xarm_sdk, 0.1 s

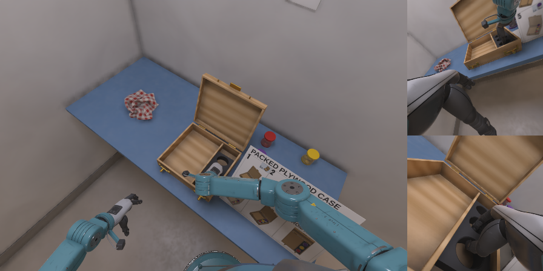R 498 -7 33, 8 5 -100, 67 -74 2, 16, tips 15 29 124, 21 59 125, 4 62 124. L 364 324 92, -9 -15 -98, -93 36 3, 96, tips 15 12 123, 21 -106 124, 4 -106 125. Base. Camera 165 136 922, 52 -14 -84, -17 -98 6
right.set_servo_cartesian([498.1, -6.6, 33.4, 179.0, -5.3, 42.0])
right.set_gripper_position(145)
right.move_thumb(14.5, 29.3, 123.6)
right.move_index(21.1, 59.3, 124.7)
right.move_middle(4.1, 62.1, 124.2)
left.set_servo_cartesian([364.5, 323.6, 92.5, 178.5, -9.9, -111.1])
left.set_gripper_position(850)
left.move_thumb(15.2, 12.0, 123.1)
left.move_index(21.2, -105.6, 124.2)
left.move_middle(4.1, -106.2, 125.3)
base.move(0.0, 0.0, 0.0)

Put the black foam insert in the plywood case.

right.set_servo_cartesian([498.9, -5.6, 29.4, 179.0, -5.5, 42.0])
right.set_gripper_position(11)
right.move_thumb(17.2, 39.9, 120.8)
right.move_index(20.2, 50.1, 121.3)
right.move_middle(4.1, 60.6, 123.6)
left.set_servo_cartesian([364.5, 323.7, 92.4, 178.5, -9.9, -111.1])
base.move(0.1, 0.1, 0.0)
